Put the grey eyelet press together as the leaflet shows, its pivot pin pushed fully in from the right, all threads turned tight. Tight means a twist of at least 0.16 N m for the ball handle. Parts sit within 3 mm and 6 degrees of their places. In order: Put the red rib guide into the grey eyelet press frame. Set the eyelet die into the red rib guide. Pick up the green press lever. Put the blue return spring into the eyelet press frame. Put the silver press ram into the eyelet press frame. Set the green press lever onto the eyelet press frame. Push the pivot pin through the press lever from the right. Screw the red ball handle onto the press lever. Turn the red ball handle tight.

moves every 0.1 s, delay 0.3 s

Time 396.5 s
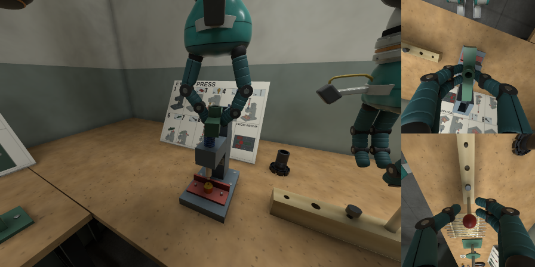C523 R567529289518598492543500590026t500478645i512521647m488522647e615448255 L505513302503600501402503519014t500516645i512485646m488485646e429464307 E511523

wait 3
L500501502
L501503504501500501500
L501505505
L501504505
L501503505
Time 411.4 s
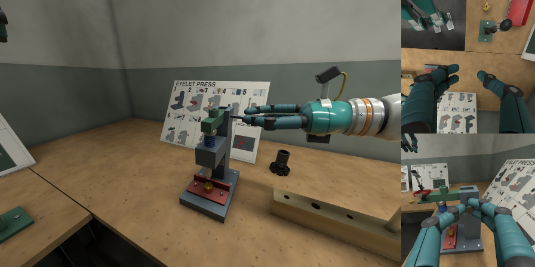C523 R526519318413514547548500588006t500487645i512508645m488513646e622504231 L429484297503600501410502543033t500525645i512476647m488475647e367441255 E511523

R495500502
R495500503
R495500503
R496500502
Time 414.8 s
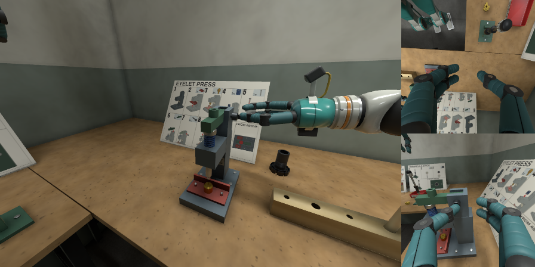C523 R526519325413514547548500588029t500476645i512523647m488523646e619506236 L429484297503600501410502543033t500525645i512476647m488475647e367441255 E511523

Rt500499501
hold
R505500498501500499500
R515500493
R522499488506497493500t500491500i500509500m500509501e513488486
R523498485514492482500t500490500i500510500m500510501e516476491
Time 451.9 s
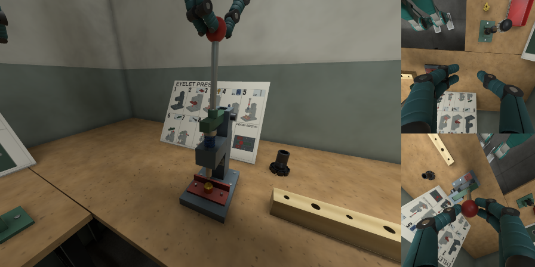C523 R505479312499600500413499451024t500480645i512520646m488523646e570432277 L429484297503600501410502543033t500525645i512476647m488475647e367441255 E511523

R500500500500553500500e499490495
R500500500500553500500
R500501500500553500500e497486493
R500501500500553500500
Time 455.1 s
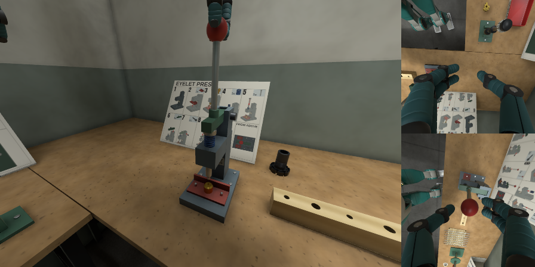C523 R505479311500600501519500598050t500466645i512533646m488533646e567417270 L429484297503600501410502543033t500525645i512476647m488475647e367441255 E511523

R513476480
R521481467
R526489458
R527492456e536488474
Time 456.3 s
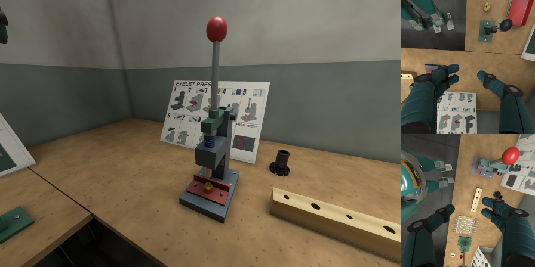C523 R522464284499600501518499598050t500466645i512533646m488533647e589408252 L429484297503600501410502543033t500525645i512476647m488475647e367441255 E511523

hold
hold
hold
hold
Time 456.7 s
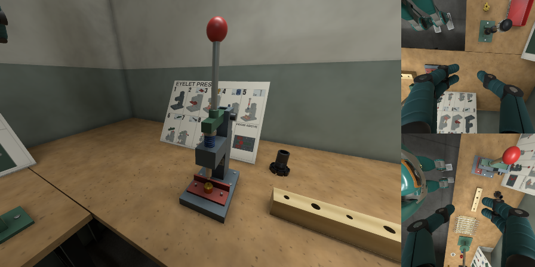C523 R522464284500600501518499598050t500466645i512533646m488533647e590408252 L429484297503600501410502543033t500525645i512476647m488475647e367441255 E511523

hold
hold
hold
hold
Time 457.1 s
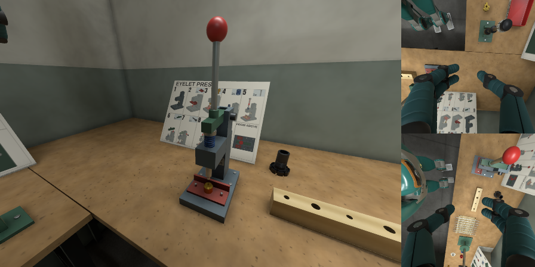C523 R522464284500600501518499598050t500466645i512533646m488533647e590408252 L429484297503600501410502543033t500525645i512476647m488475647e367441255 E511523

done
